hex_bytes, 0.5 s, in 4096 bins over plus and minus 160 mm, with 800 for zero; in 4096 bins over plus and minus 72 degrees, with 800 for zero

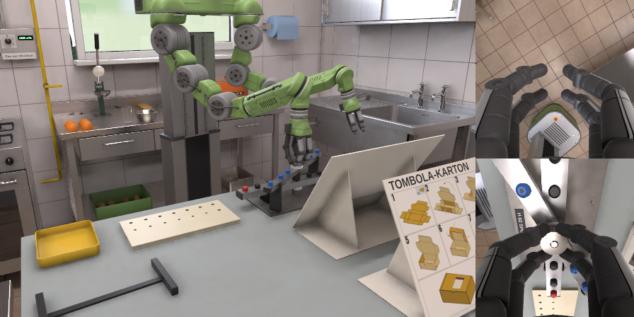R 199 421 1276, 0 100 0, 50 0 -87, 5, tips 18 -13 147, 18 9 146, -18 13 147, -18 -11 146. L 532 418 1701, 33 94 -4, -8 -1 -100, 18, tips 18 17 146, 18 -17 147, -18 -17 147, -18 17 147. Base. Camera 554, 0 31 95, 100 1 0

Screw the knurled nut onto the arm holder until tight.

7FD7FC800800800800B798037368048008D88048008D780D80072580A800800800800800800DBF800800800800800800800800800800800800800800800
